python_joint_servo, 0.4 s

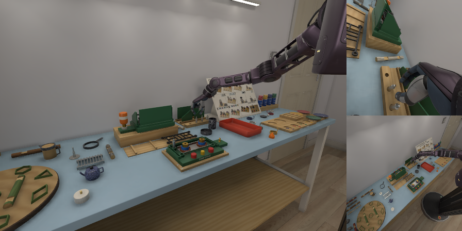R joints 43 44 -48 58 71 -42 -18, 589 -324 76, 0 0 -100, 95 30 0, 22, tips 12 22 104, 20 57 105, 5 57 106, -9 34 55, -18 33 50. Torso joints 753. Base. Camera 182 565 355, 52 -80 -29, -84 -55 -1
arm.servo_j([0.749, 0.770, -0.836, 1.019, 1.236, -0.730, -0.315])
arm.gripper.move(0.022)
arm.move_thumb(0.012, 0.022, 0.104)
arm.move_index(0.020, 0.057, 0.105)
arm.move_middle(0.005, 0.057, 0.106)
arm.move_ring(-0.009, 0.034, 0.055)
arm.move_little(-0.018, 0.033, 0.050)
torso.move(0.753)
base.move(0.000, 0.000, 0.000)

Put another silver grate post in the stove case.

arm.servo_j([0.739, 0.737, -0.844, 0.998, 1.211, -0.704, -0.302])
arm.move_thumb(0.012, 0.021, 0.104)
arm.move_middle(0.005, 0.057, 0.105)
